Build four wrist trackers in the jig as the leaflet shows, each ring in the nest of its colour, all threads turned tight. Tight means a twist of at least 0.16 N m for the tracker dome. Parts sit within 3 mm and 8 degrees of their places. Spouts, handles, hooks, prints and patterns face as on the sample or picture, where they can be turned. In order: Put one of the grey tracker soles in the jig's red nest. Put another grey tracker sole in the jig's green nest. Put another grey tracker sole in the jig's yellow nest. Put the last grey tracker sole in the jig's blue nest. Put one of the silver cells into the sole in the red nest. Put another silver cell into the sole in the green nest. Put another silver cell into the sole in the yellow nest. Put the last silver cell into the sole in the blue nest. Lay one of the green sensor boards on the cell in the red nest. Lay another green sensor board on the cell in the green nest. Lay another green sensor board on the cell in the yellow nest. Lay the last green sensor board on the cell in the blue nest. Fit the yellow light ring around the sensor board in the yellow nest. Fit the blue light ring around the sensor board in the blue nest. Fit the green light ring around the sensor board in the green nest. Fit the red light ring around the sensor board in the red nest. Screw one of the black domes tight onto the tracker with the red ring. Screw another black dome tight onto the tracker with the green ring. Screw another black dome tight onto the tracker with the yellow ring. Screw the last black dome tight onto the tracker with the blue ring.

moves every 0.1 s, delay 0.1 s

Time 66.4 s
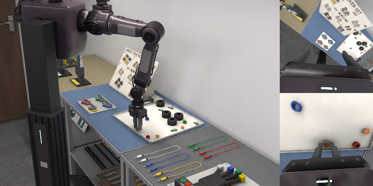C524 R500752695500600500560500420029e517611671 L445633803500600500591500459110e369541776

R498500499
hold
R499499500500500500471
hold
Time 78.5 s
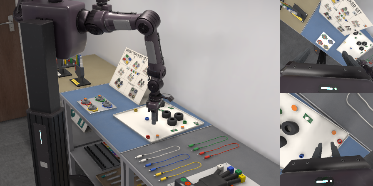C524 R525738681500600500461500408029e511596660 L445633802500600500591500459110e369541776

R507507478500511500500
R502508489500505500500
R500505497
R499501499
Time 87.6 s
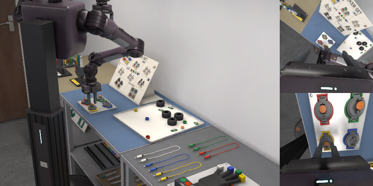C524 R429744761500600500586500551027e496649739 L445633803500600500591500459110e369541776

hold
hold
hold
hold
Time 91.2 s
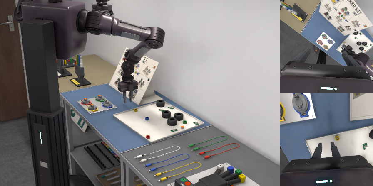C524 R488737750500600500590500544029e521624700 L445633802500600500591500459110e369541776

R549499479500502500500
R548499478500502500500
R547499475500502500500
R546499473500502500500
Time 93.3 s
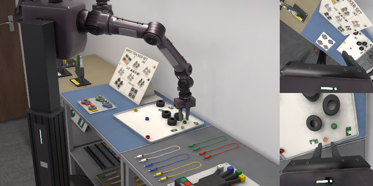C524 R563741700500600500595500533029e519613676 L445633803500600500591500459110e369541776

hold
hold
R497506499
R495514499
R496521499
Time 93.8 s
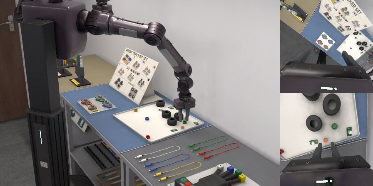C524 R563744700500600500595500533029e519615678 L445633802500600500591500459110e369541776

R497524499
R498519499
R499510499
R499503499
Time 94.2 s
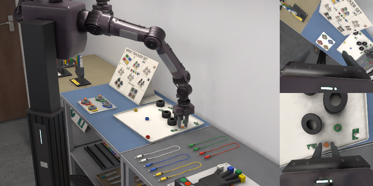C524 R563752699500600500595500533029e519620682 L445633803500600500591500459110e369541776

hold
hold
R499499500500501500471
hold
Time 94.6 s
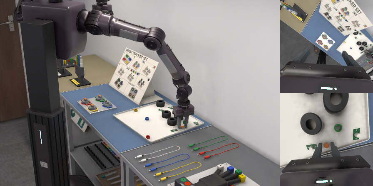C524 R562753699500600500595500532029e519621682 L445633802500600500591500459110e369541776

hold
hold
hold
hold
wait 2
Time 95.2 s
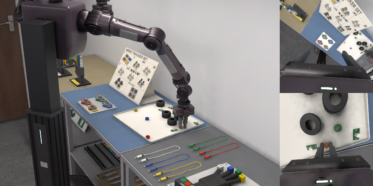C524 R562753700500600500595500532018e519621683 L445633803500600500591500459110e369541776

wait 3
R498498499
hold
R499498500
hold
R499497500
R499487499
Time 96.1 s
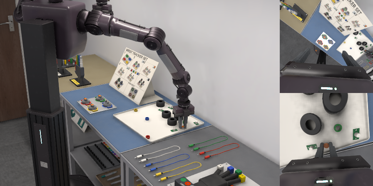C524 R562752700500600500595500532018e519621683 L445633803500600500591500459110e369541776

R497476501
R489467508500499500500
R479465517
R469474526500498500500
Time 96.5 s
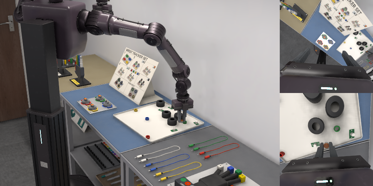C524 R560742702500600500595500533018e519614677 L445633802500600500591500459110e369541776

R461487533500497500500
R459496536
R459499537500498500500
R458499536500497500500
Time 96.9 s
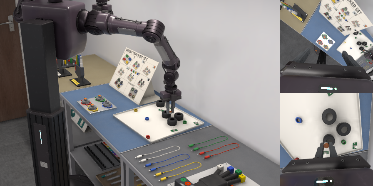C524 R543737717500600500594500535018e518610673 L445633803500600500591500459110e369541776

R458499535
R457499534500498501500
R456499533500497501500
R455499532500497500500
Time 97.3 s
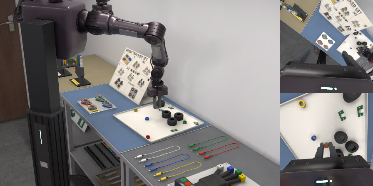C524 R525737732500600500592500539018e519613678 L445633802500600500591500459110e369541776

R455499531500498500500e504513525
R455499530500498500500
R453499529500497500500
R452500527500497500500
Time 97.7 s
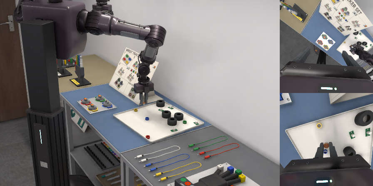C524 R506737746500600500591500542018e521619688 L445633803500600500591500459110e369541776

R452499526
R451499525500498500500
R450499524500497500500
R449499523500497500500
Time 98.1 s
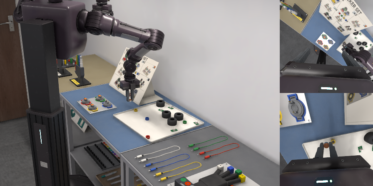C524 R485737757500600500589500546018e520627702 L445633803500600500591500459110e369541776

R450500522500498500500e487517542
R450500522500498500500
R452500522500498500500
R458502519500498500500
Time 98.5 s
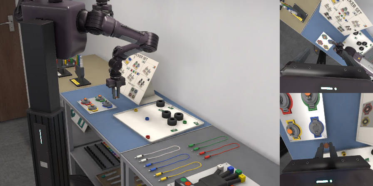C524 R463737768500600500587500549018e514636720 L445633803500600500591500459110e369541776

R467504514501498500500
R479506508
R490507503
R496505501
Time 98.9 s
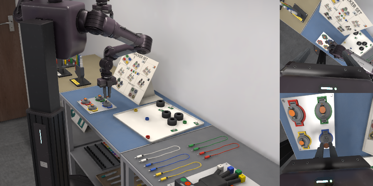C524 R451739773500600500586500551018e506642731 L445633803500600500591500459110e369541776

hold
hold
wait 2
R499499499500500499500
hold
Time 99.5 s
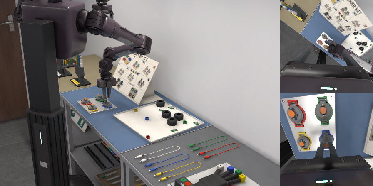C524 R450740773499600500586500551018e506642732 L445633803500600500591500459110e369541776

hold
hold
R499505500
R500511500
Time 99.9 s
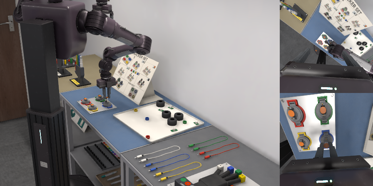C524 R451741773500600500586500551018e505643732 L445633803500600500591500459110e369541776

R500513500
R499512500
R499509499
R499506499
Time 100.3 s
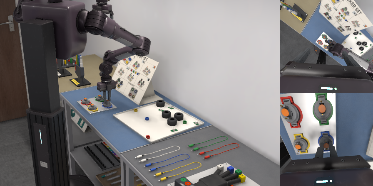C524 R451747773500600500586500551018e504645732 L445633803500600500591500459110e369541776

R499503500
hold
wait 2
R499500500499500500510
R499500500499500500509
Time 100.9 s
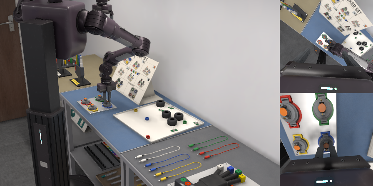C524 R451747773500600500586500551018e504645732 L445633802500600500591500459110e369541776

R499500500500500500500
hold
hold
hold
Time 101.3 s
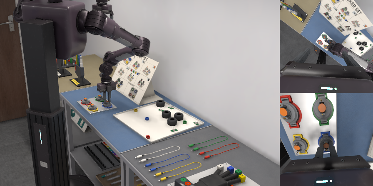C524 R451747774500600500586500551024e503645732 L445633803500600500591500459110e369541776

hold
hold
R499493499
R499488499
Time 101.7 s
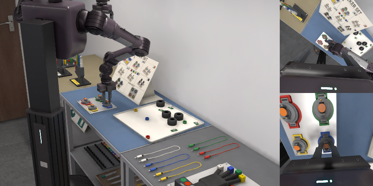C524 R451746773500600500586500551027e504645732 L445633803500600500591500459110e369541776

R499490499
R499496499
hold
R499499500500500500473
hold
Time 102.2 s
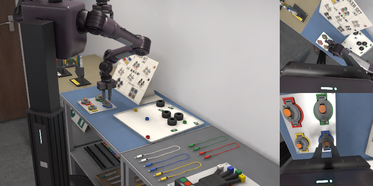C524 R451744773500600500586500551027e504644732 L445633803500600500591500459110e369541776

hold
hold
hold
hold
R499500499
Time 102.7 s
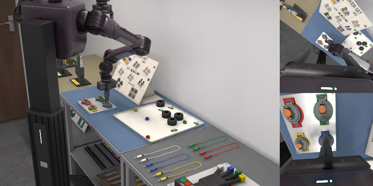C524 R451744773500600500586500551000e504644732 L445633803500600500591500459110e369541776

R499503499
R499506499
R499508499
R499509500
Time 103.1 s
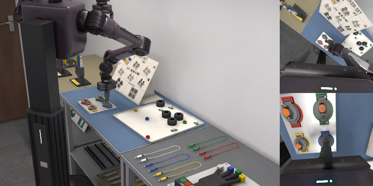C524 R451745773500600500586500551000e504644732 L445633803500600500591500459110e369541776

R499512500
R499514500
R499515500
hold
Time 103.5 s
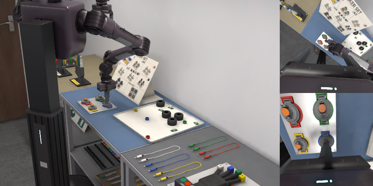C524 R451745773500600500586500551000e504644732 L445632802500600500591500459110e370541776

R499510499
R499505499
R499500499
R499495500
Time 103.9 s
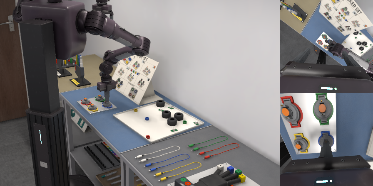C524 R451745773500600500586500551000e504644732 L445633803500600500591500459110e370542776

R499494500
hold
R498498498
hold
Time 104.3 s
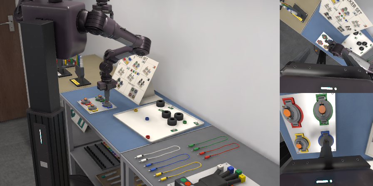C524 R451744774500600500586500551000e504644732 L445633803500600500591500459110e369541776

R500498500
R500493500
R503487499500500500524
R518484496500501500500
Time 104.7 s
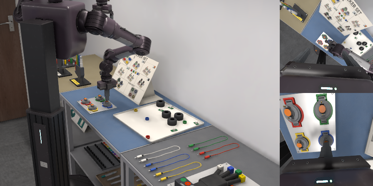C524 R451743773500600500586500551000e505643732 L445633803500600500591500459110e369541776

R533485493
R543490492500501500500
R548495491500502500500
R551498490
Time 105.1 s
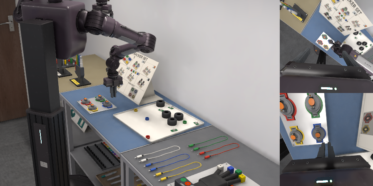C524 R467737771500600500587500549022e514635720 L445633802500600500591500459110e369541776

R550499491500502500500
R550500491
R550500491500501499500
R550499490500502499500
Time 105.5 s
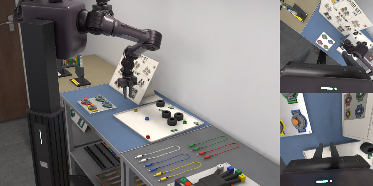C524 R490737767500600500588500547024e519629708 L445633803500600500591500459110e369541776

R550499490500502500500
R550499491
R550499491500502500500
R549500491
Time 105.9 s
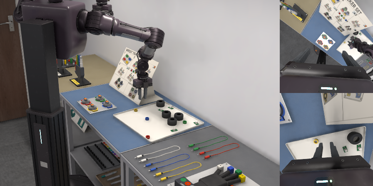C524 R509737763499600500589501545024e520625703 L445633802500600500591500459110e369541776

R547501491500502499500
R540503492
R531505494
R518507496
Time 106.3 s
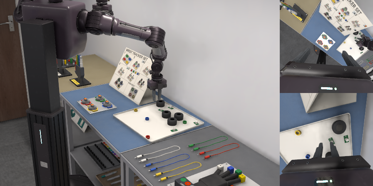C524 R530738760500600500590500543024e521624700 L445633803500600500591500459110e369541776

R507507497e499502507
R501504499e500499507
R500500500501501500500e500500504
Re500502502
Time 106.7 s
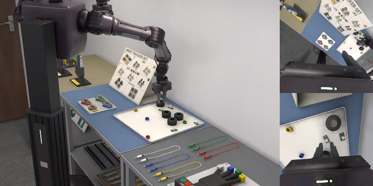C524 R536741758500600499590500543024e521624702 L445633803500600500591500459110e369541776

R498499499500500500500
hold
hold
hold
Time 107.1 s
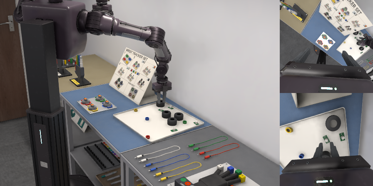C524 R535741759500600500590500543024e521624702 L445633803500600500591500459110e369541776

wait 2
R499506499
R499514499
R499522499
R499524499
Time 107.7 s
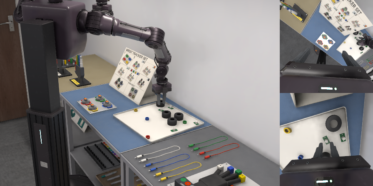C524 R536745759500600500591500542024e520627705 L445633802500600500591500459110e369541776

R499518499
R499510500
R498504500
R498500499
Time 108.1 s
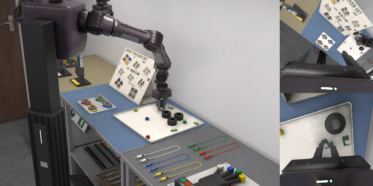C524 R536752759500600500590501543024e519630707 L445633803500600500591500459110e369541776

hold
R499498499500500499476
R499499500
hold
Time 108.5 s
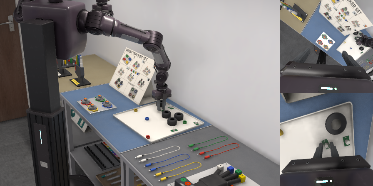C524 R535753758500600500590500543024e519631707 L445633802500600500591500459110e369541776

hold
hold
hold
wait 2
R499487499
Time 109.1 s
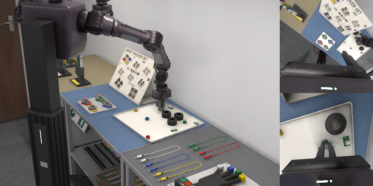C524 R535753759500600500590500543012e519631707 L445633803500600500591500459110e369541776

R497475500
R487466502500501500500
R473465505500502500500
R460474508500503500500
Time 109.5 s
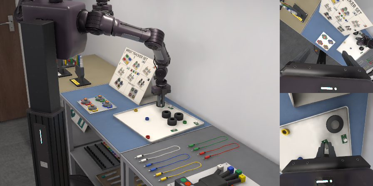C524 R533744759500600500591500542012e520626703 L445633803500600500591500459110e369541776

R450487510500503500500
R446495511500503500500
R446499511500504501500
R446500511500504501500
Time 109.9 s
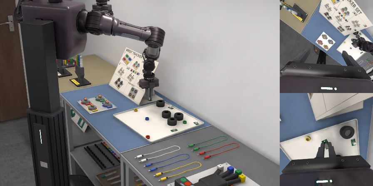C524 R514737763501600500593499538012e521625702 L445633803500600500591500459110e369541776

R446499510500503500500
R446499510500503500500
R445499511500504500500
R445499511500504500500e488514531
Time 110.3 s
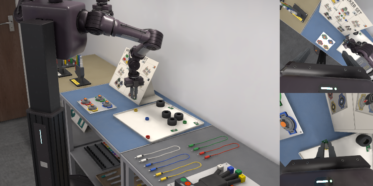C524 R490737768500600500595500533012e518630710 L445633803500600500591500459110e369541776

R446499511500503500500
R446499511500503500500
R446500510500504500500
R447499511500504500500
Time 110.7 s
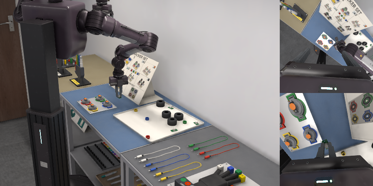C524 R467737773500600500596500528012e512637723 L445633803500600500591500459110e369541776

R446499511500504500500
R445499511500503500500
R446500511500503500500
R446500510500504500500e464504538
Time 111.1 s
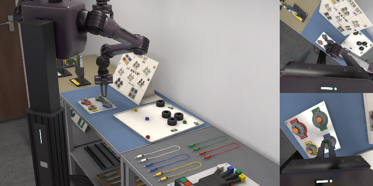C524 R443737778500600500598500522012e500645737 L445633803500600500591500459110e369541776

R448500510500504500500e463496540
R455502510500503500500e465495533
R464504507500502500500e469500521
R478506503
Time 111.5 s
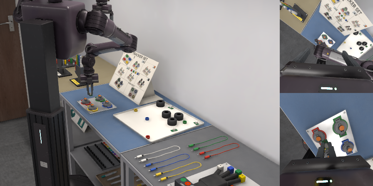C524 R421737783500600500599500517012e484645753 L445633803500600500591500459110e369541776

R489507501
hold
R500501499500501500500
hold
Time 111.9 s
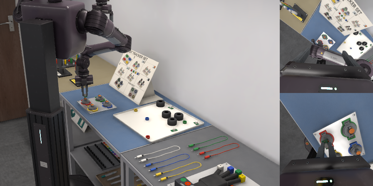C524 R415740784500600500599500516012e478647755 L445633803500600500591500459110e369541776

hold
hold
hold
hold
R500500499
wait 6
R500504499501499500500
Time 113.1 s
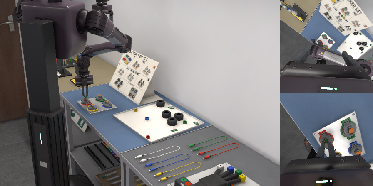C524 R415740784500600500599500515012e478647755 L445633803500600500591500459110e369541776

R500508499
R500509499
R499506500
R499503500
